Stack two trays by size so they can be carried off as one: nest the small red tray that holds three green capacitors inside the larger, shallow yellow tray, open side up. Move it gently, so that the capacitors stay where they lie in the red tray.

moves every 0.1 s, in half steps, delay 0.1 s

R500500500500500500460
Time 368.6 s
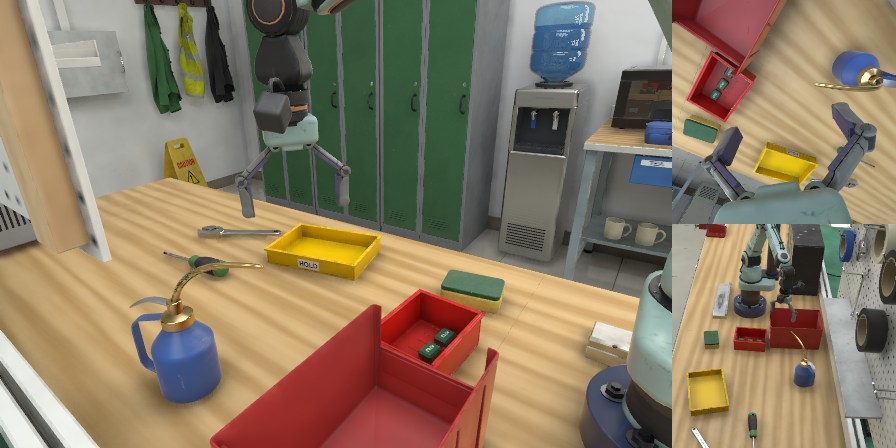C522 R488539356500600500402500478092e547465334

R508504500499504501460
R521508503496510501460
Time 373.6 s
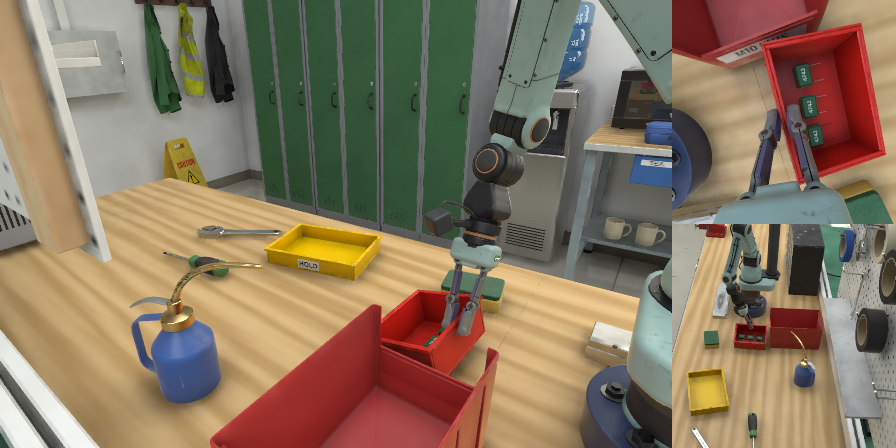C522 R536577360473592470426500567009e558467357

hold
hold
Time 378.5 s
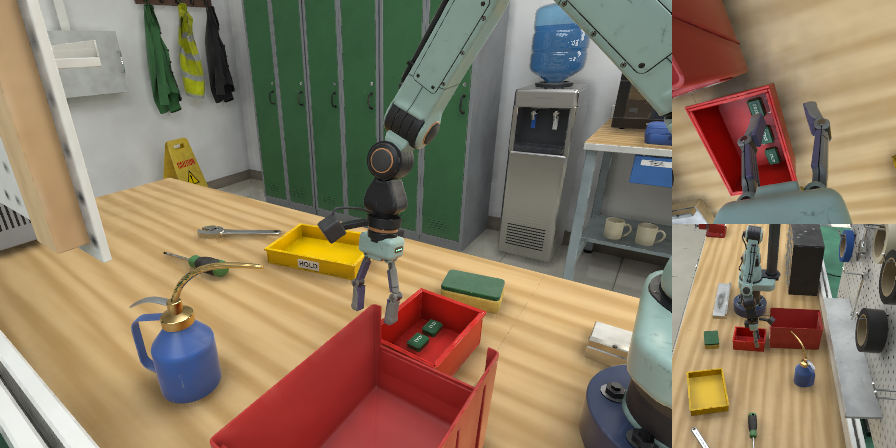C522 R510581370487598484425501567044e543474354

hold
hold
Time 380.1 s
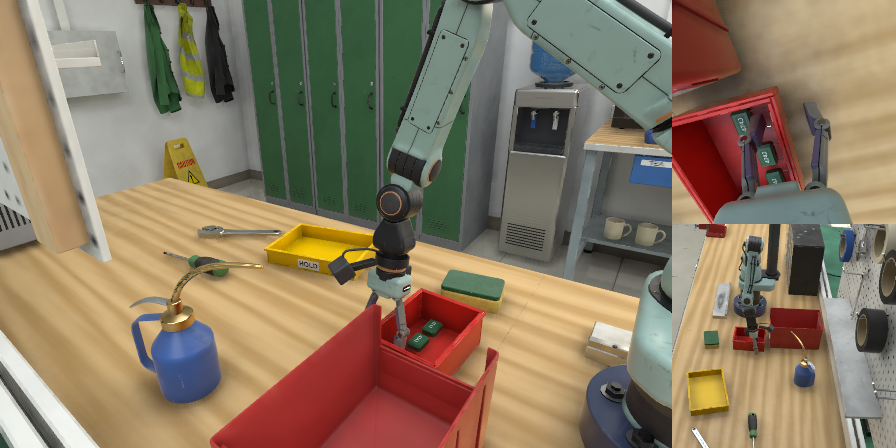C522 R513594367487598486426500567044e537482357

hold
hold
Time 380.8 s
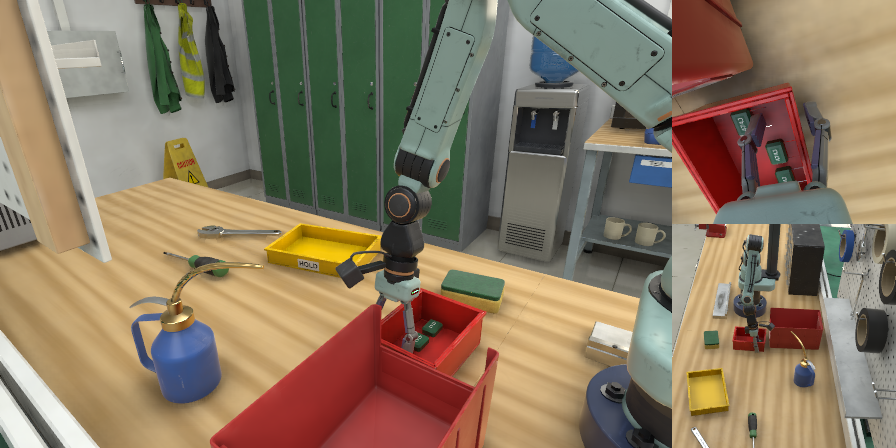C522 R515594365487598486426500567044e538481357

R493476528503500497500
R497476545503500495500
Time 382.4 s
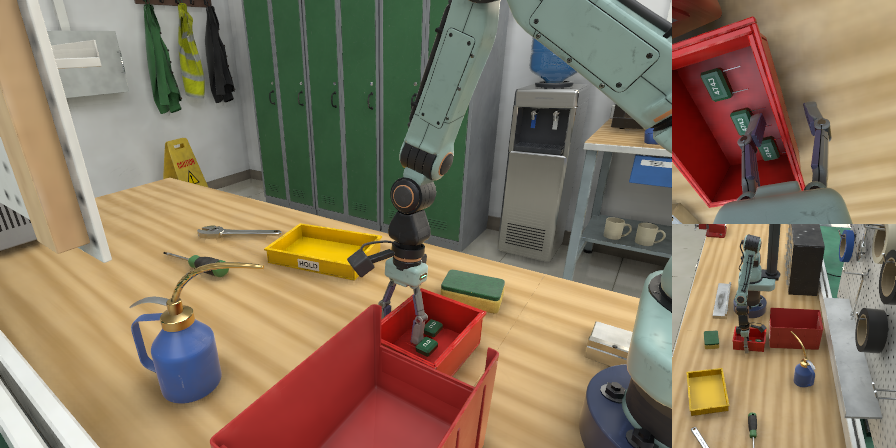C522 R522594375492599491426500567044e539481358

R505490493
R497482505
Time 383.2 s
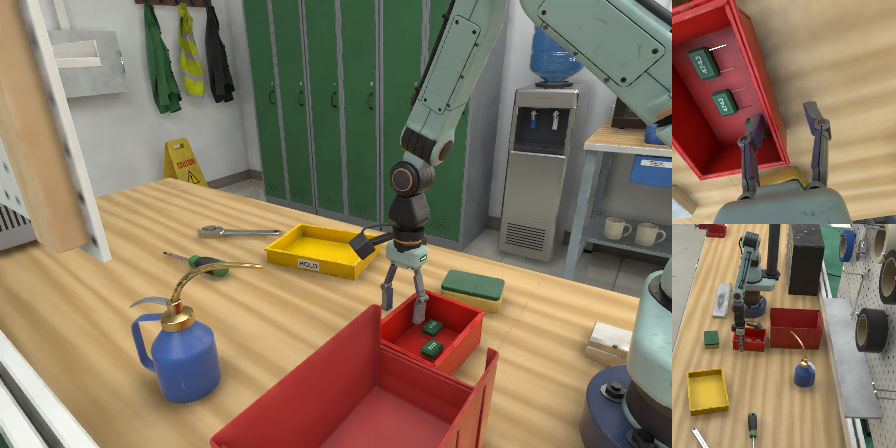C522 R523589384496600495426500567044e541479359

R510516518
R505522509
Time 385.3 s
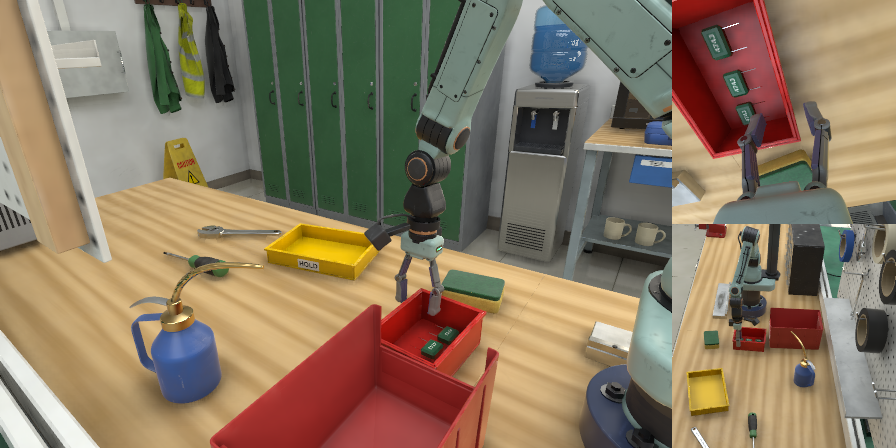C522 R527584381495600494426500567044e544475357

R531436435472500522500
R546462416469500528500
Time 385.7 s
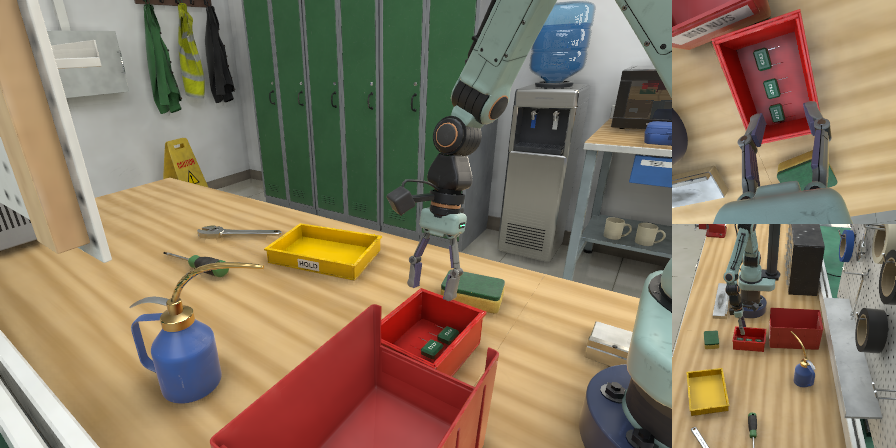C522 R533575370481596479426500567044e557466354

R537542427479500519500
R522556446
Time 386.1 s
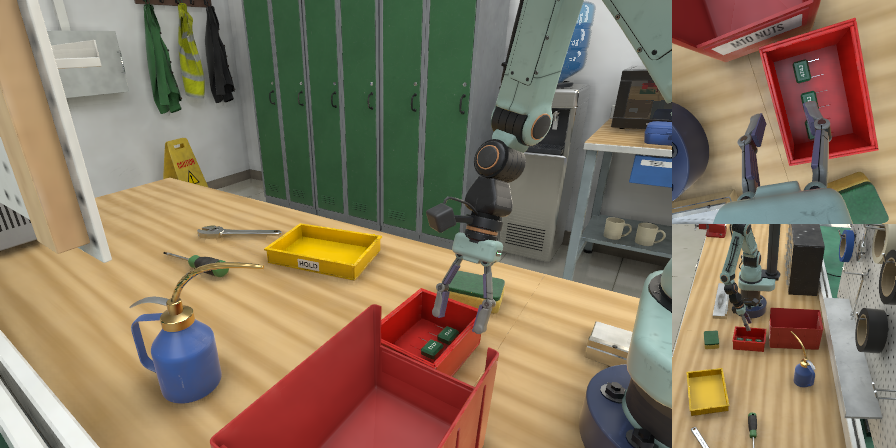C522 R538581361473592471426500567044e557469359

R498534491
hold
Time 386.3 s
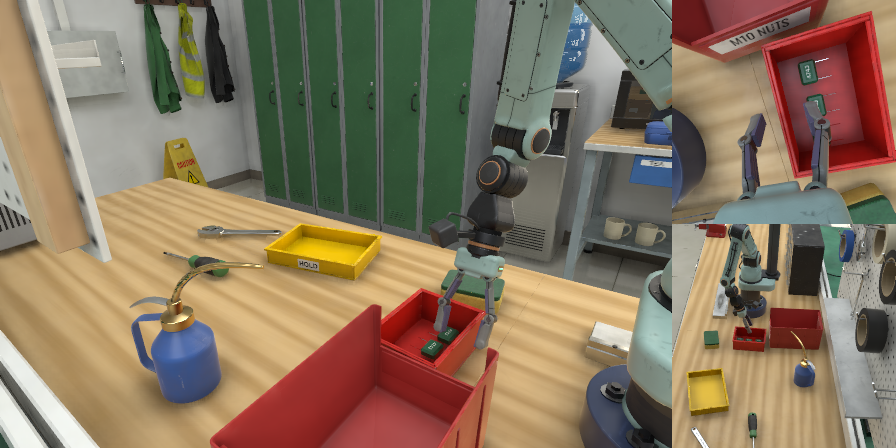C522 R538585359473591470426500567044e554473363

hold
R500502500
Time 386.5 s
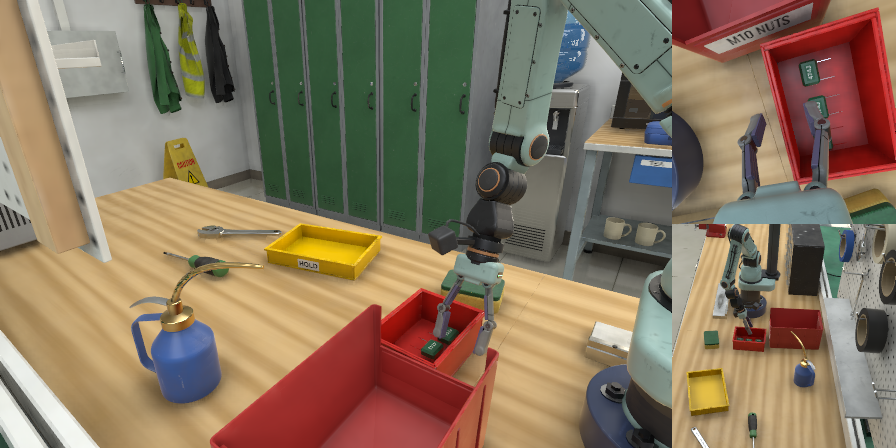C522 R538586359473591470426500567044e553475364

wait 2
R500500500500500500460
R500500500500500500460
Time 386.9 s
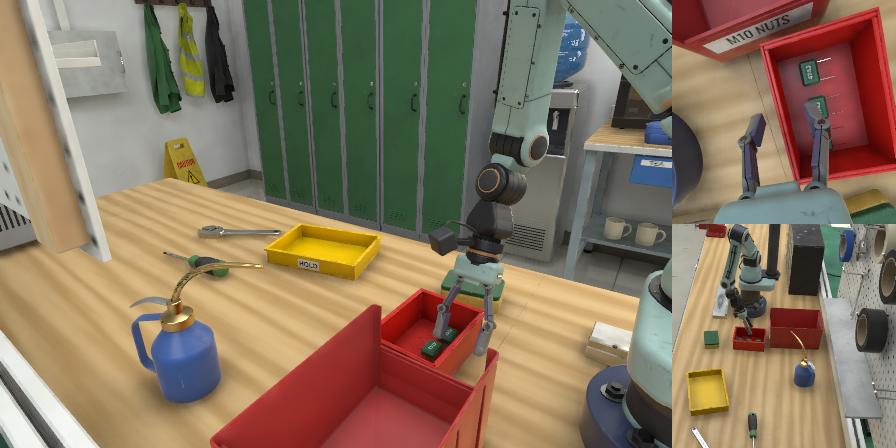C522 R538586359473591470426500567044e553475364

R500500500500500500460
hold
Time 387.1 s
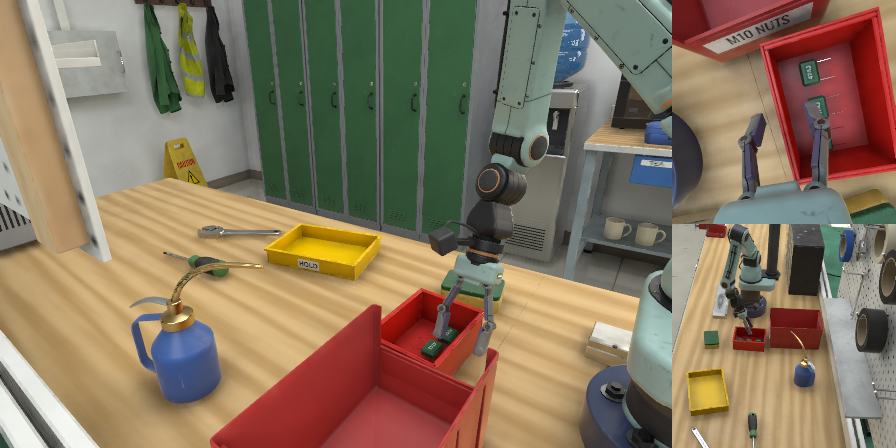C522 R538586359473591470426500567040e553475364

R500500500500500500467
hold
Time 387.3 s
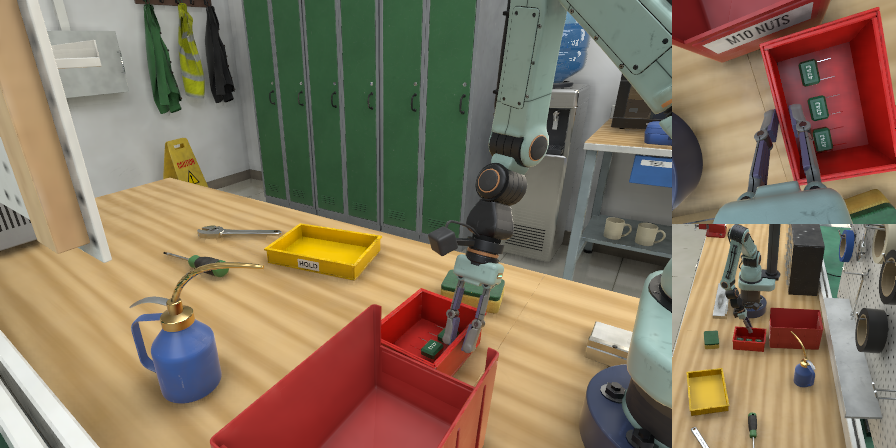C522 R538586359473591470426500567006e553475364

hold
hold
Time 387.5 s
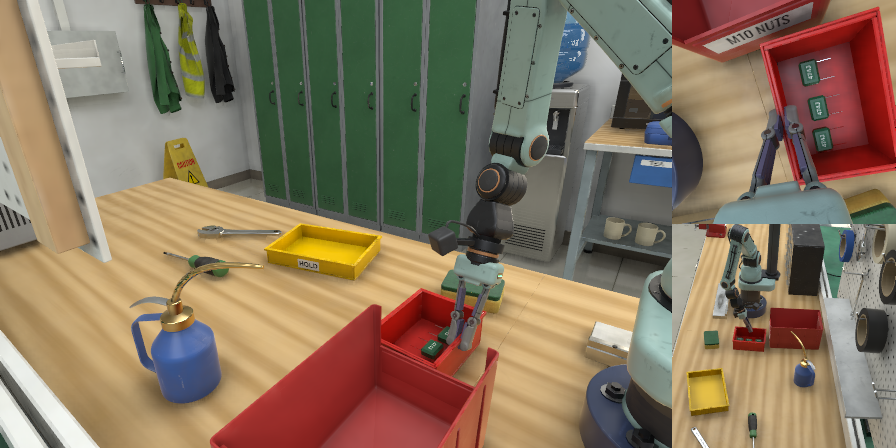C522 R538586359473591470426500567003e553475364

R500498500
R500486500
R499470501
R497448505
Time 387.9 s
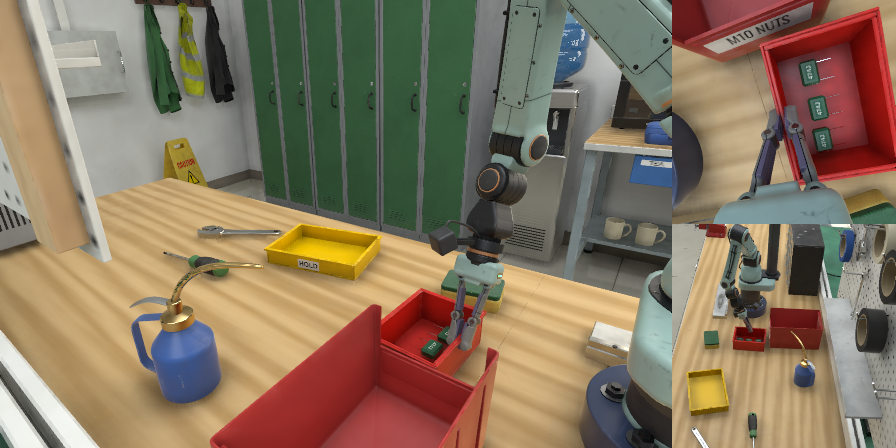C522 R538586359473591470426500567003e553474364

R494434511
R488436519
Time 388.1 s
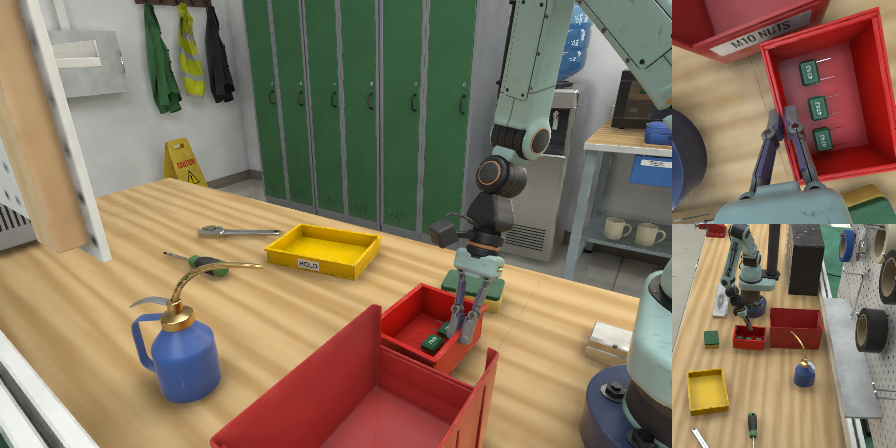C522 R538581359473591470426500567003e556470360

R483452523500500500500
R488472519
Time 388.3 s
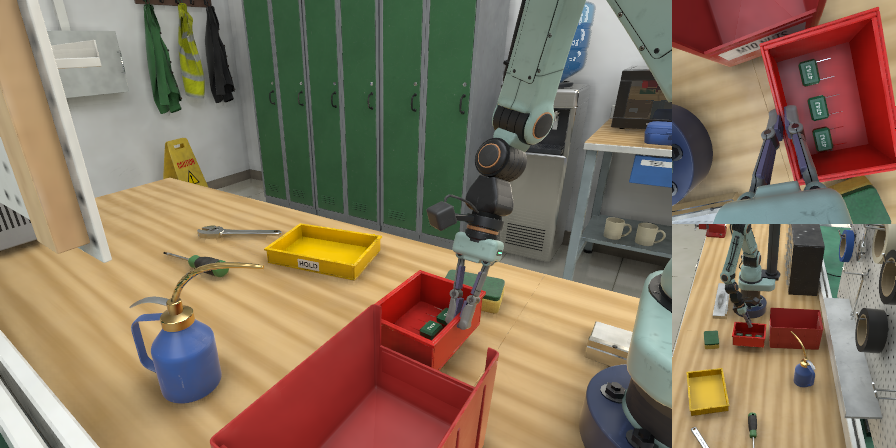C522 R537577360473591470426500567003e558468358

R491486511
hold
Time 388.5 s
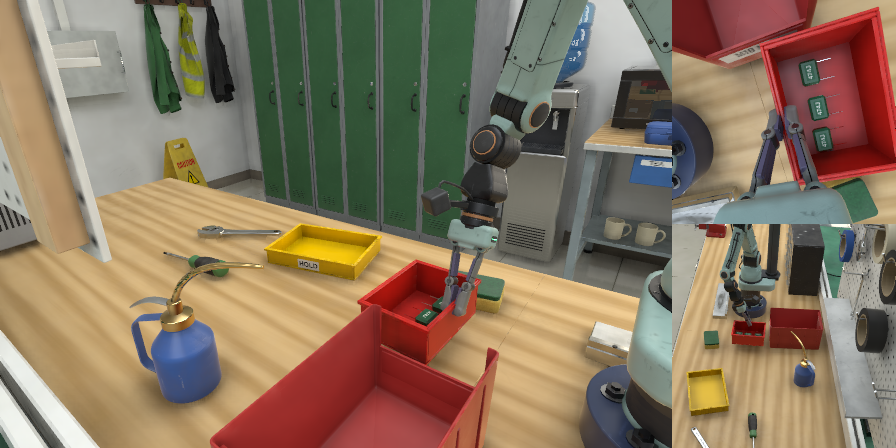C522 R535574362473591470426500567003e559466356

hold
hold
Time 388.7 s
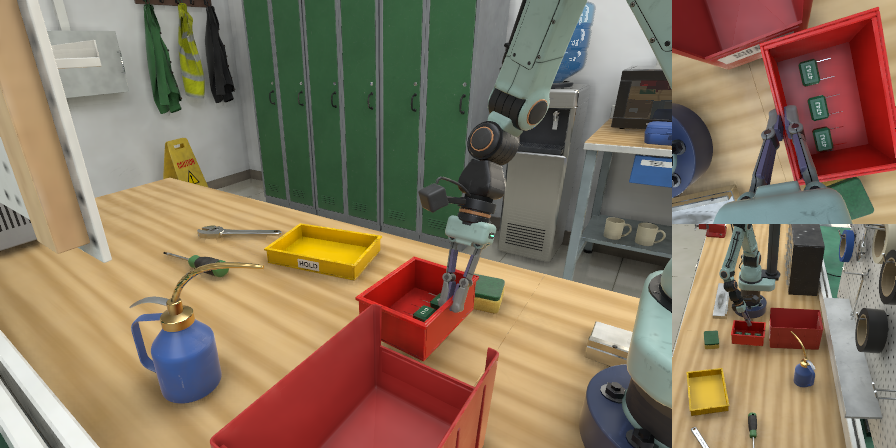C522 R535574363473591470426500567003e559466356

R495496510500504500500
R489494518500508500500
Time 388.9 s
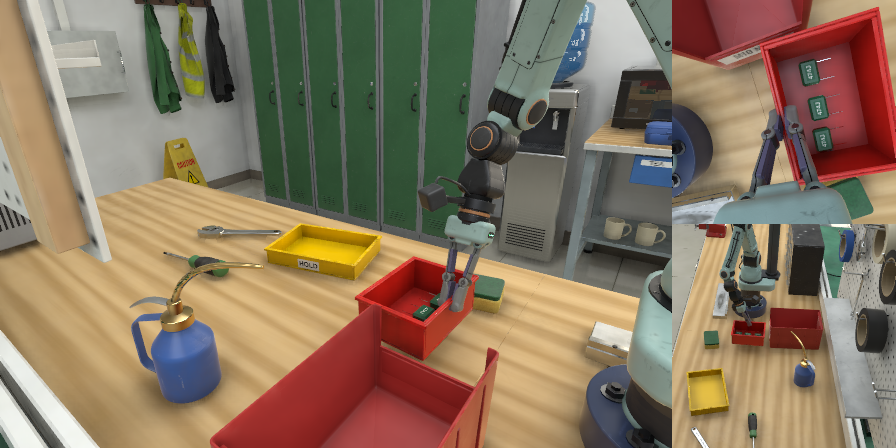C522 R535574363473591470426500567003e559466356

R481492530500516500500
R474490540500520500500
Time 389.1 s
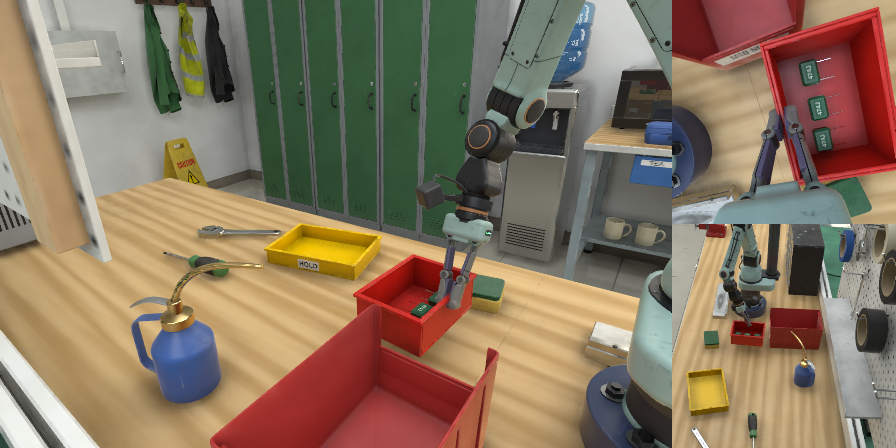C522 R534573365472591471428500569003e559466356

R467490548501524501500
R464490553501528501500
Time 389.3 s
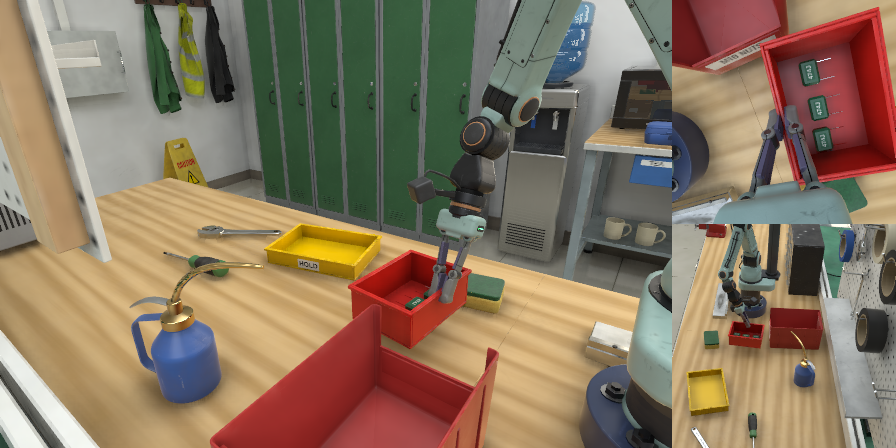C522 R532573367471591472431501573003e559466356

R463492557501530501500
R461492559500530500500
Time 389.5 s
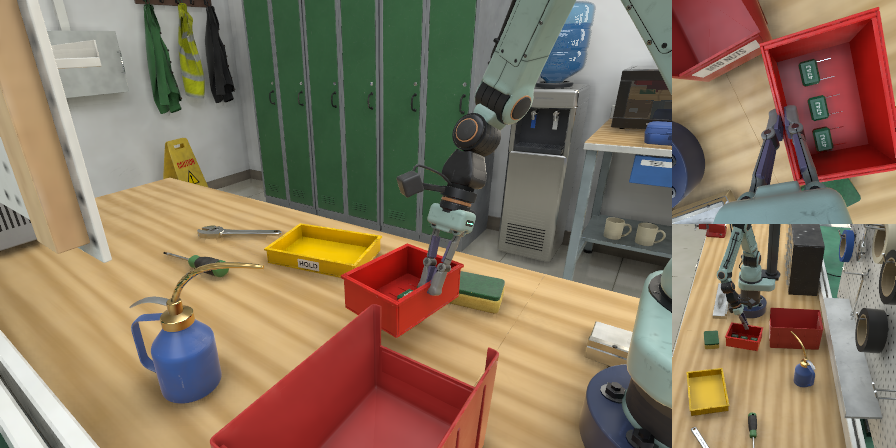C522 R529572371469591474437500578003e559467357

R461492559500530500500
R461494559500530500500
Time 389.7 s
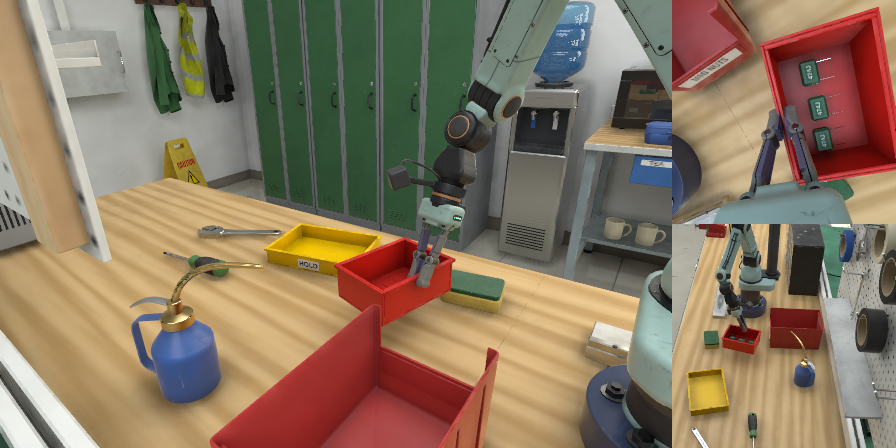C522 R526571377466591477445500583003e558468359

R461494559501530501500
R461494559501530501500
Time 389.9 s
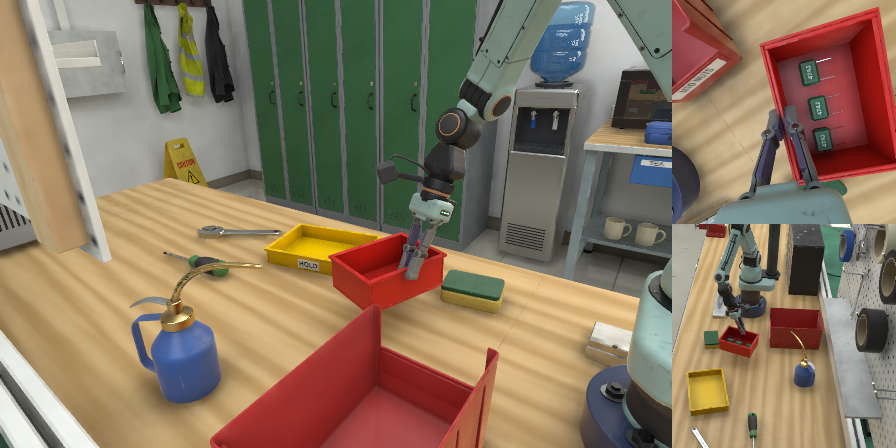C522 R523571380465591479450500587003e558469359

R461496559501530501500
R461496559501530501500
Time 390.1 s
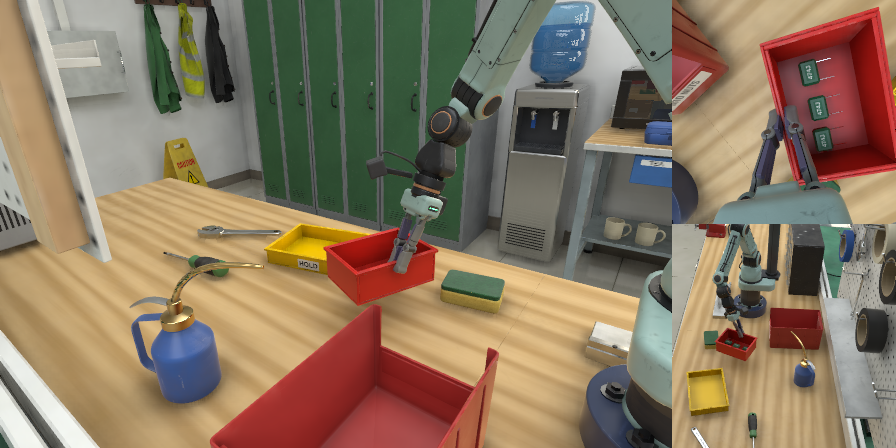C522 R520571385463591483457500590003e557470361

R461498559500528500500
R461496559500528500500
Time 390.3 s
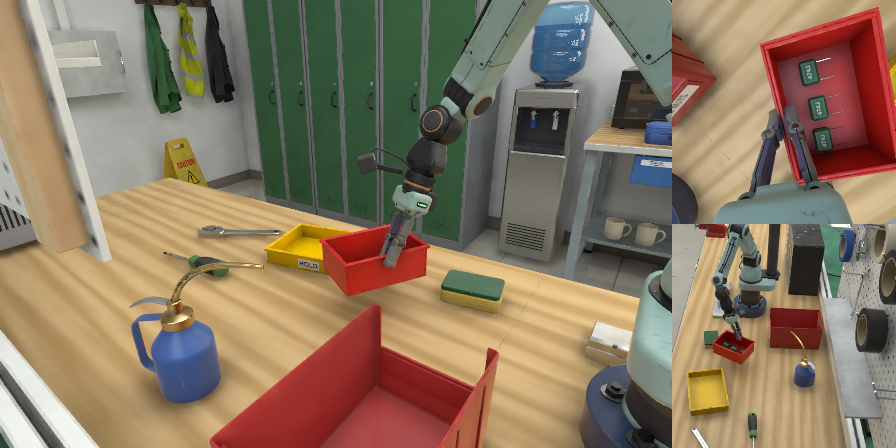C522 R517570391462591486467500594003e556472363

R461498559500530500500
R461498559501530501500
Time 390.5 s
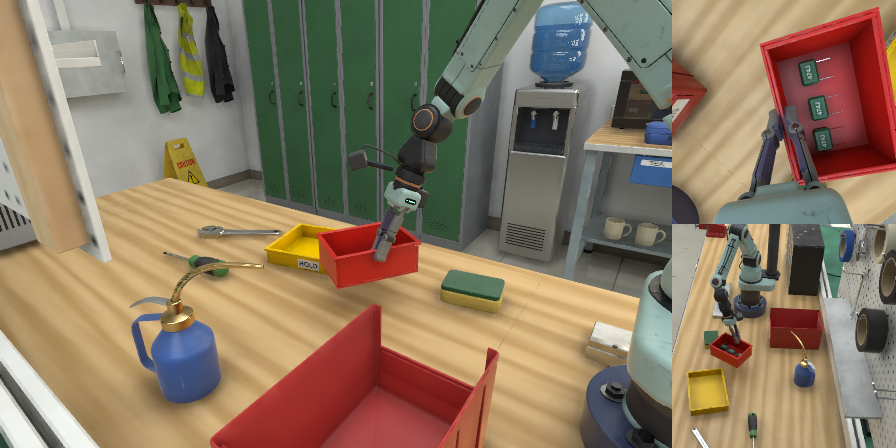C522 R514570394461591488472500596003e555473363

R461498559501530501500
R461498559501530501500
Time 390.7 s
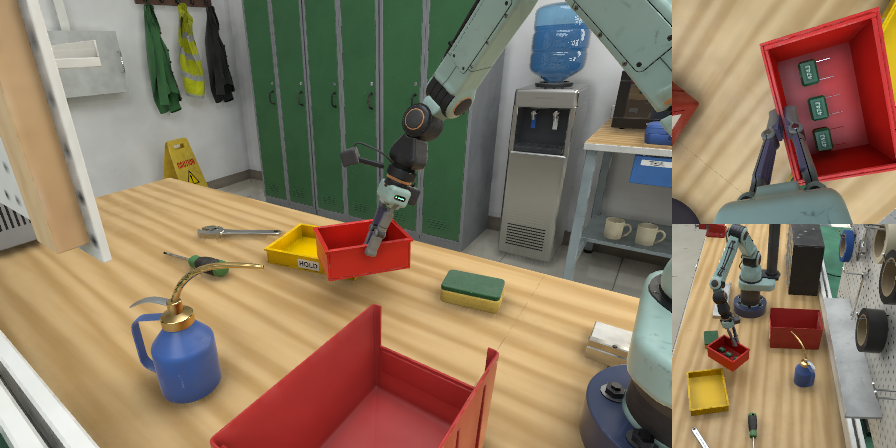C522 R511570399460591492480500598003e554474365

R461500559500530500500
R461500559500530500500
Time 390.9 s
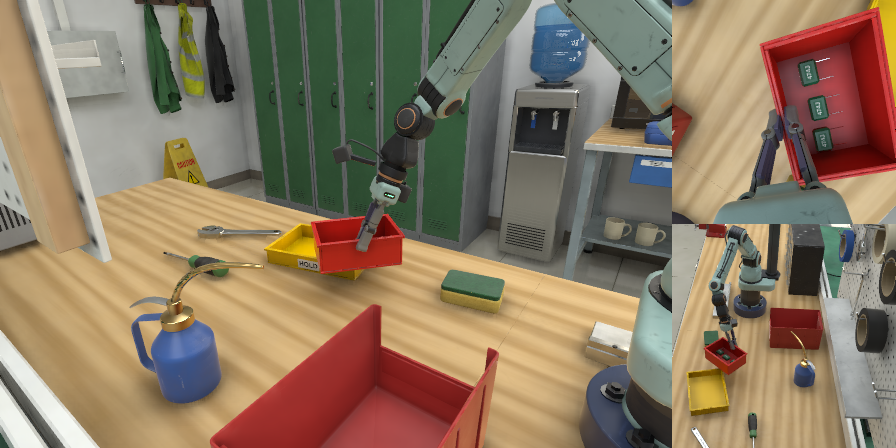C522 R508570404460591496490500599003e553477367

R461500559500530500500
R461500559501530501500
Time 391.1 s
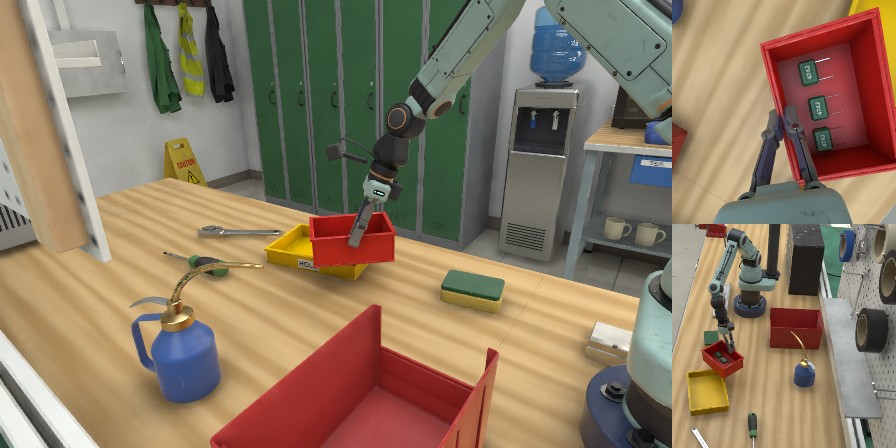C522 R505570408460591498496500600003e552478368

R461502559501530501500
R461502559501530501500
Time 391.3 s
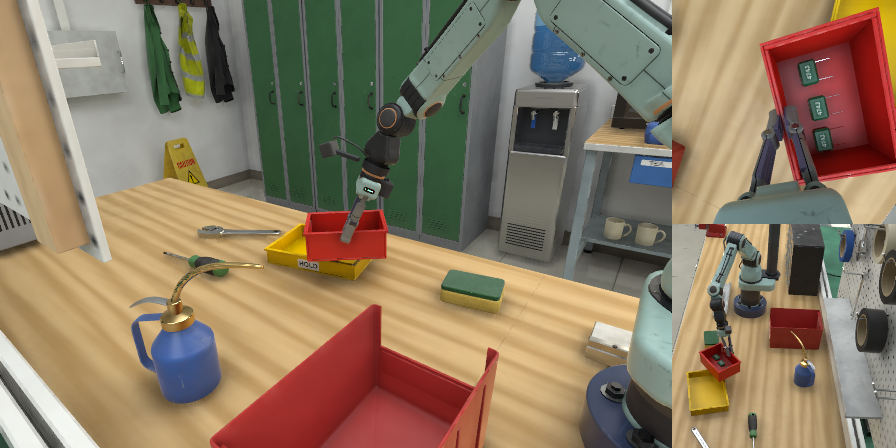C522 R502570412459591501504500600003e551480370

R461502559501530501500
R461504559500530500500
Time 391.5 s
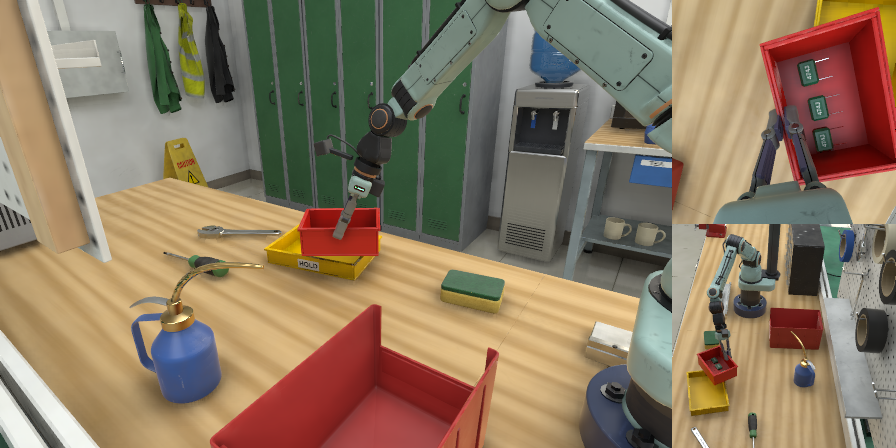C522 R498571418459591505514500599003e549484372

R461504559500530500500
R461504559500530500500
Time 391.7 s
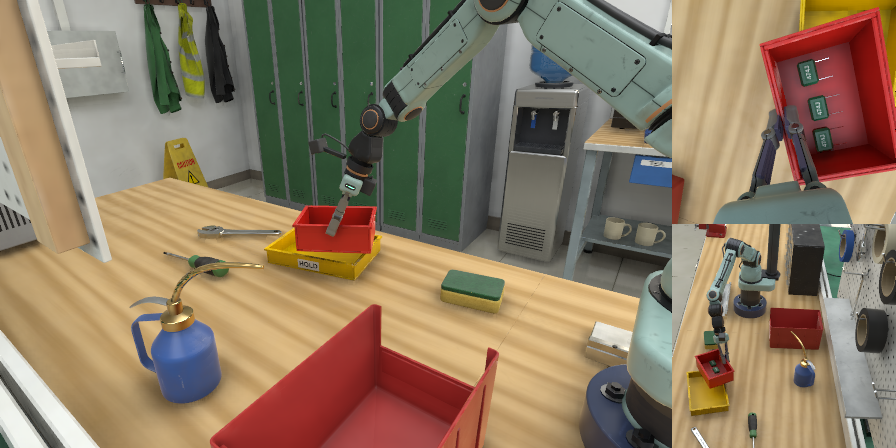C522 R496571421460591508520500598003e549486373

R463506557503530500500
R464508556503528500500
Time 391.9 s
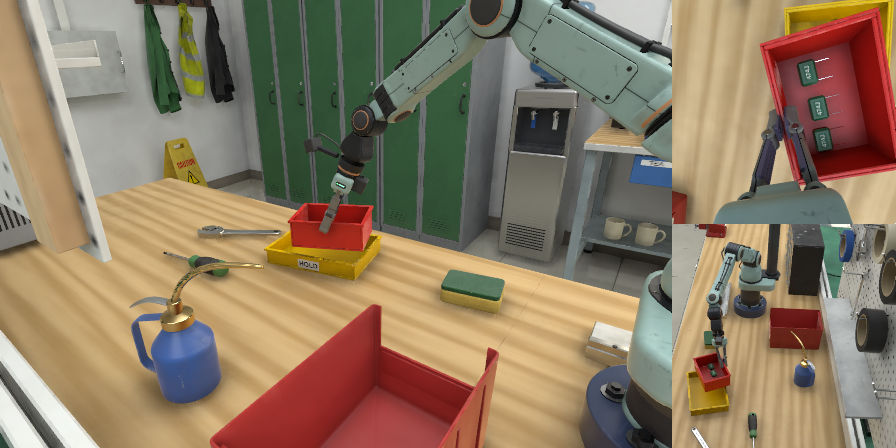C522 R493571426461591511528501596003e547489375

R466510552503526500500
R470510545500522500500
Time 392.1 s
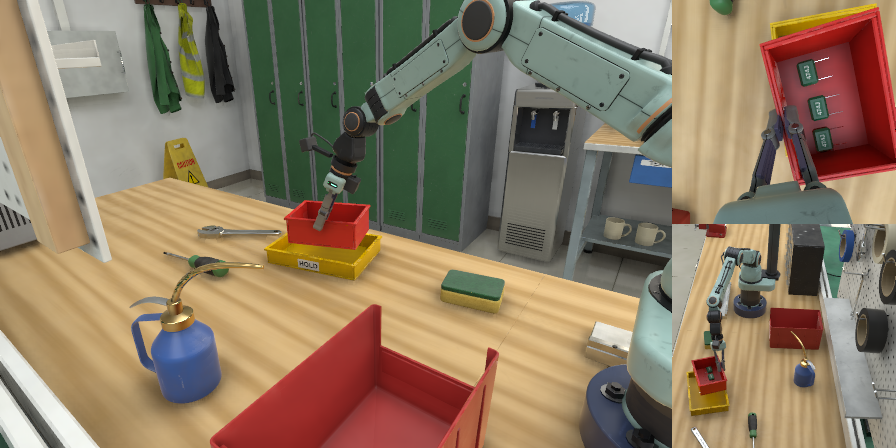C522 R490572430462591514535500594003e546493376

R477510534500518500500
R484508525500514500500
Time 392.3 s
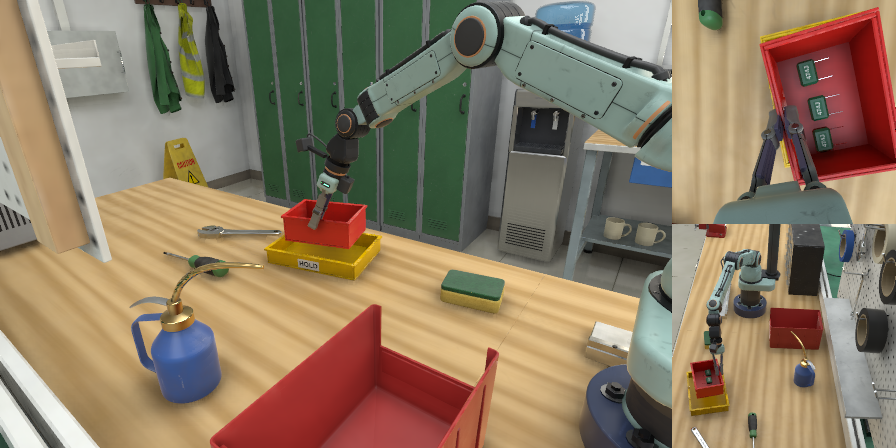C522 R488573434463591517541500591003e544498378

R491506514
hold
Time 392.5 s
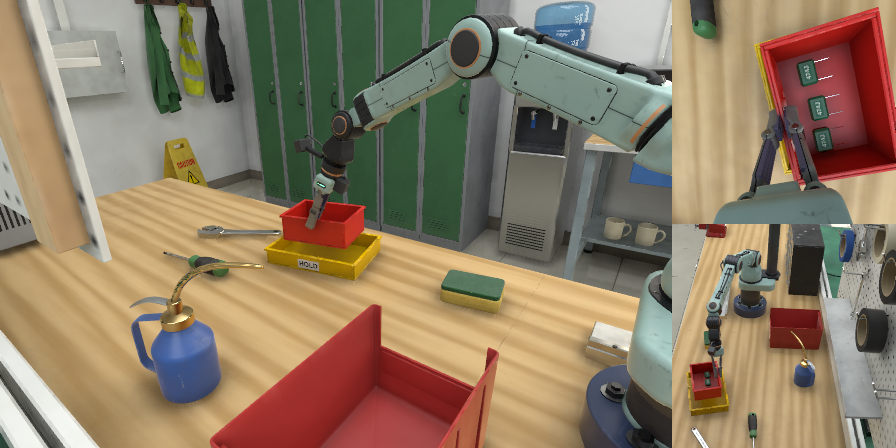C522 R487574436464591518544500590003e544500379

hold
hold
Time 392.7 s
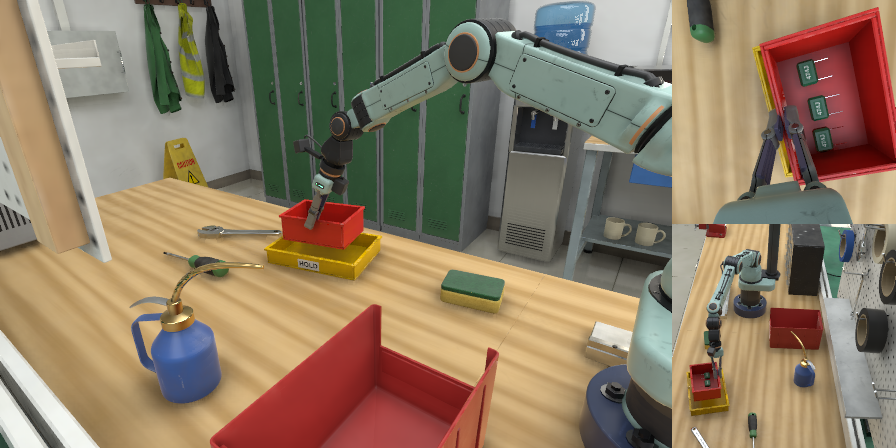C522 R486574436464591518545500589003e543501379

hold
R496512498502504496500
R493524495503508492500
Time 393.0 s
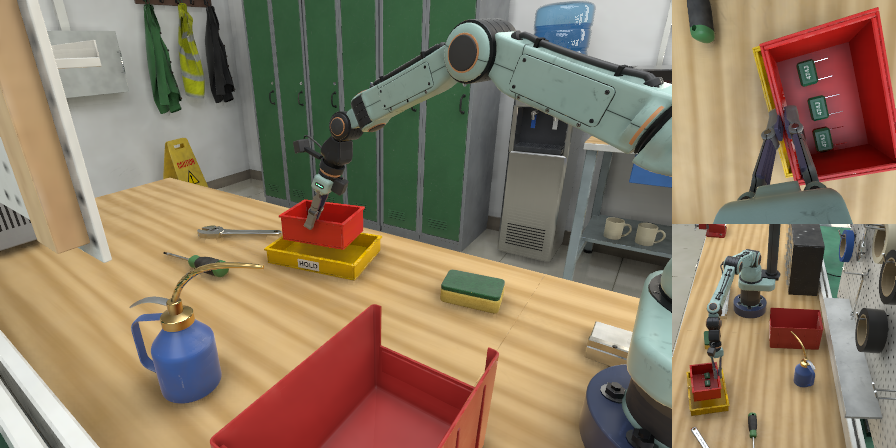C522 R486574436464591518545500589003e543501379

R492538494503512489500
R495544497503514489500
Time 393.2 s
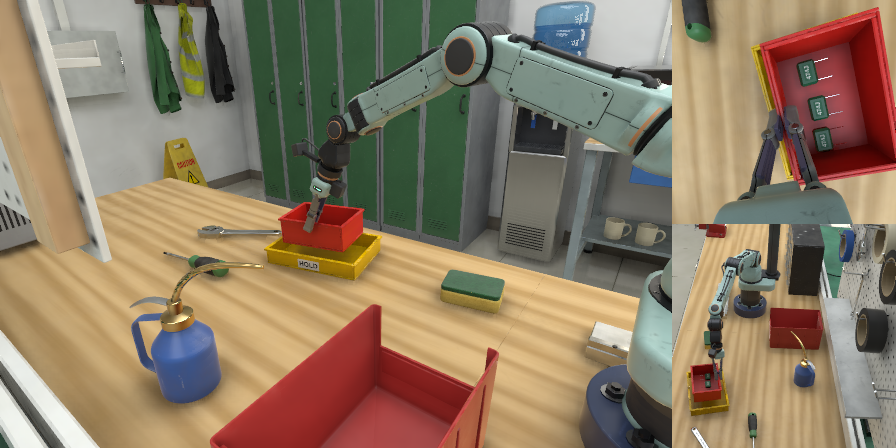C522 R486577436467592520548498588003e541502378

R497544497
R499538499
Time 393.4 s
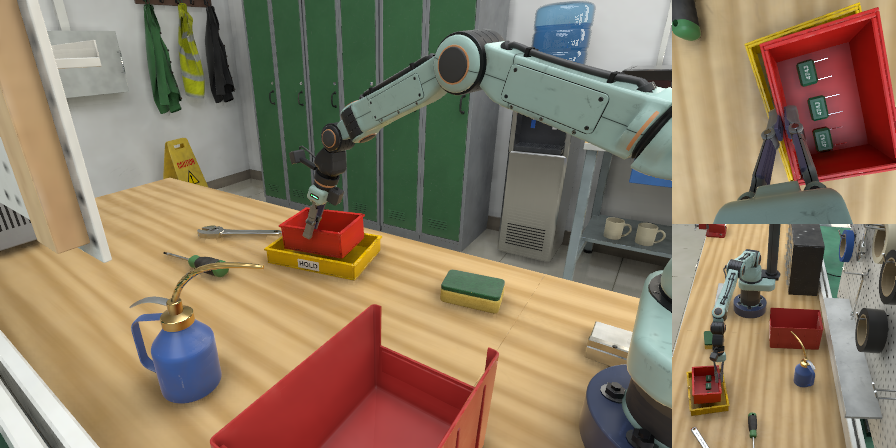C522 R485581436470593522550496586003e539505377

R499530499501502499500
R500522500
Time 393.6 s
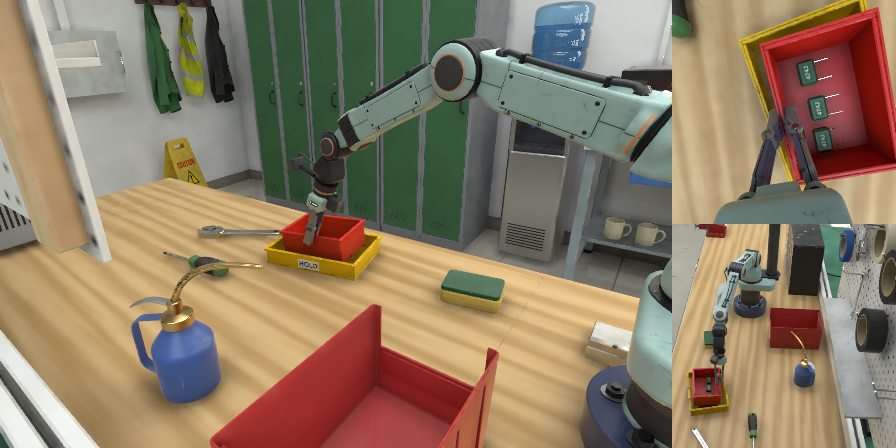C522 R485583435471593522551495586003e539506378

R500514500
hold
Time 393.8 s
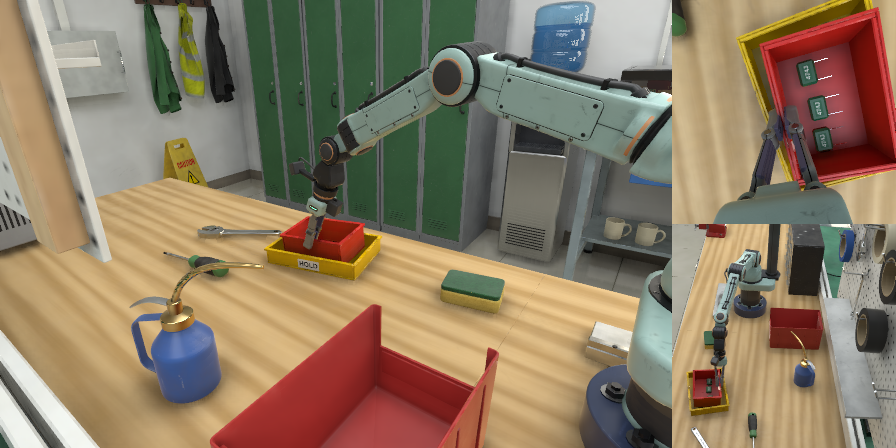C522 R485584435471593523551495586003e538507378

hold
hold
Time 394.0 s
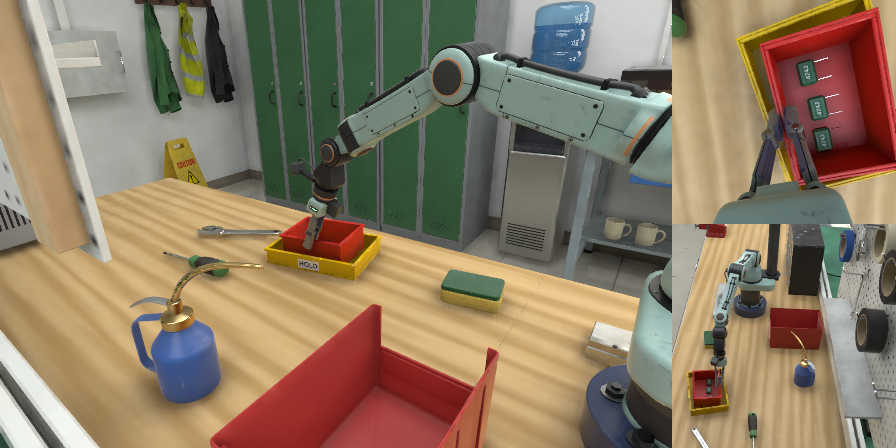C522 R485585436470593523551495586003e538507378

R500500500500500500500
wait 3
R500500500500500500534
hold
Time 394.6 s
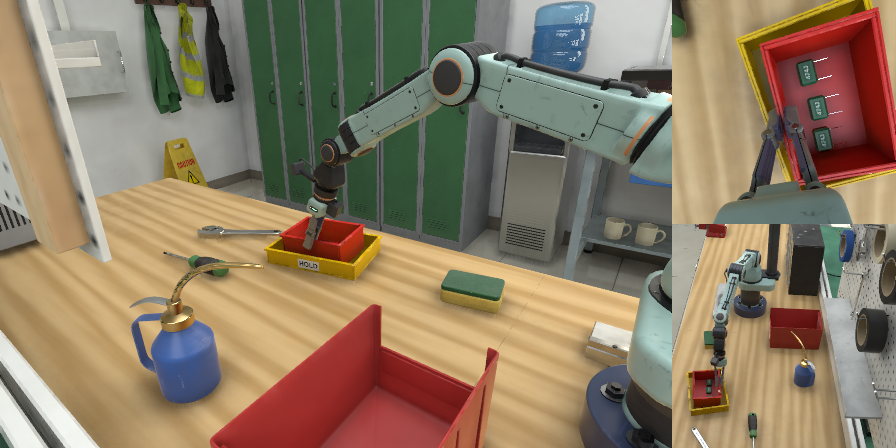C522 R485585436470593523551495586003e538507378

hold
hold
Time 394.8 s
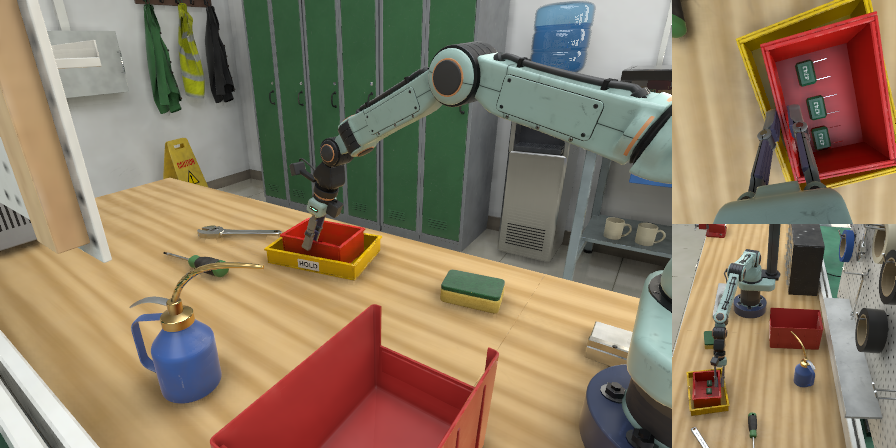C522 R485585436470593523551495586027e538507378

hold
hold
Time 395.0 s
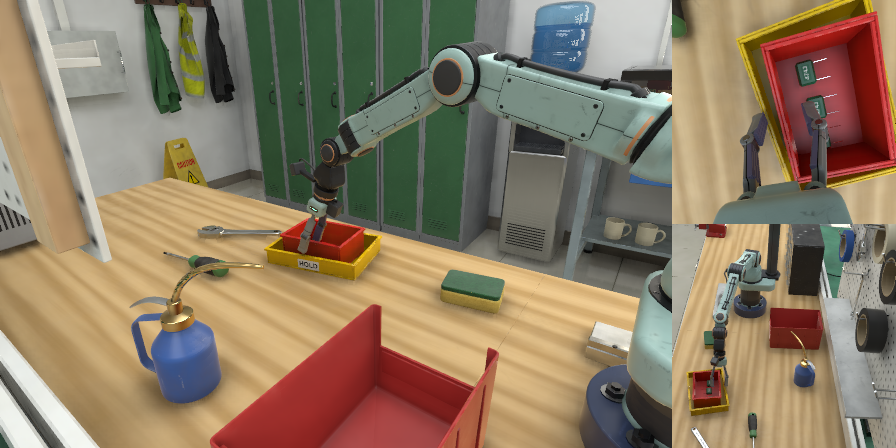C522 R485585436470593523551495586040e538507378

R501494499499500499500
R504480496
R510456491499502499500
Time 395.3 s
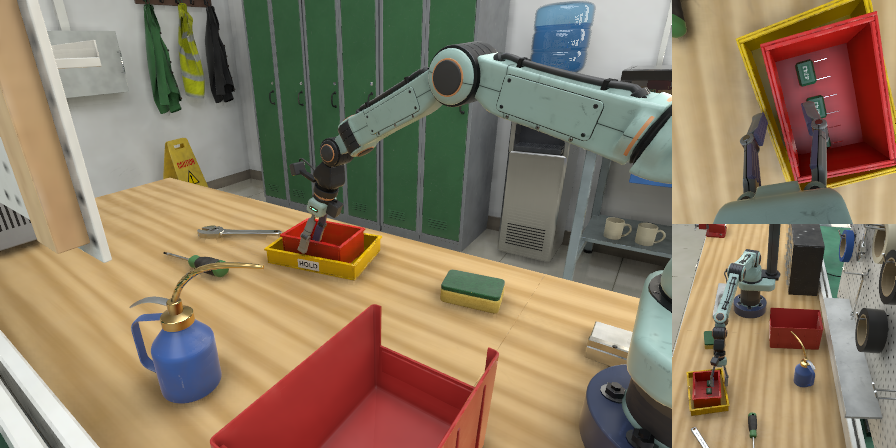C522 R485584435470593523551495586040e539506378

R521428481499504499500
R529408472501508499500
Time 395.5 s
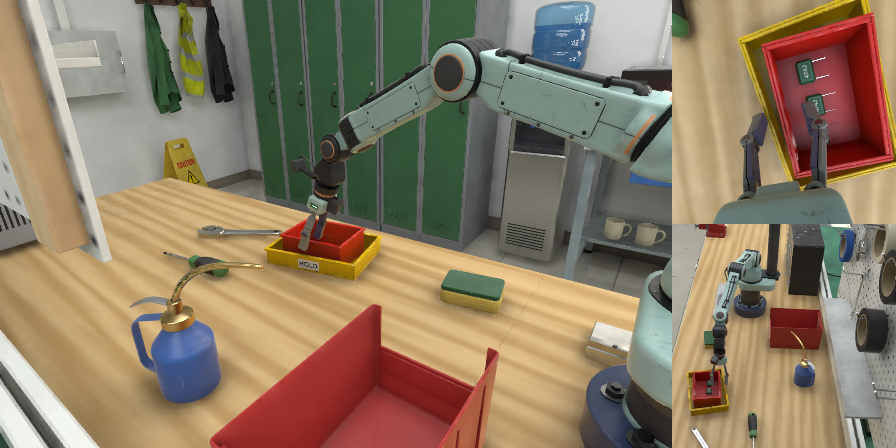C522 R486581435471593523552495586040e539502376

R538404464501512499500
R541416458500514500500
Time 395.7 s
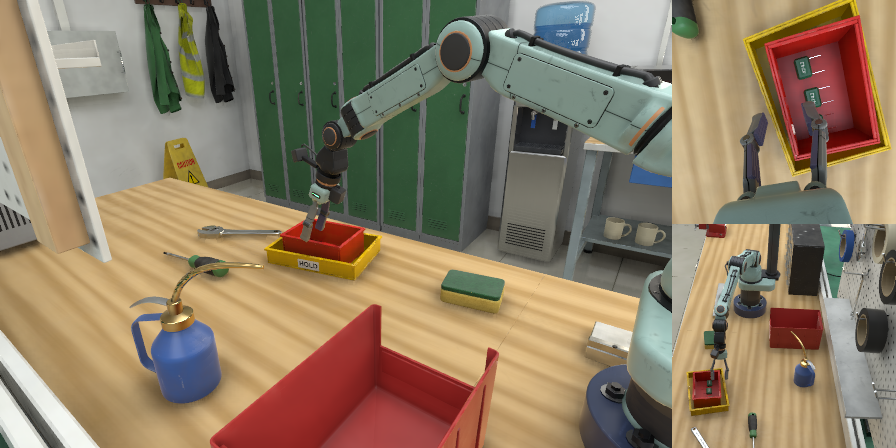C522 R488576433471593523553495585040e540498375

R536436462499512499500
R529458469499510499500
